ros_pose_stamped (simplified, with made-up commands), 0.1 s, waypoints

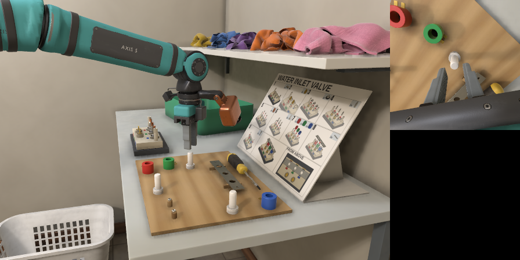R 784 30 87, 0 0 -100, 86 52 0, 28. Camera 323 -680 376, 54 80 -28, 83 -56 -1
pose: {position: {x: 0.7842, y: 0.0300, z: 0.0871}, orientation: {x: 0.491, y: 0.871, z: 0.000, w: 0.001}}
gripper: {position: 0.0276}

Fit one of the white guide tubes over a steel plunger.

pose: {position: {x: 0.7836, y: 0.0302, z: 0.0624}, orientation: {x: 0.491, y: 0.871, z: 0.000, w: 0.001}}
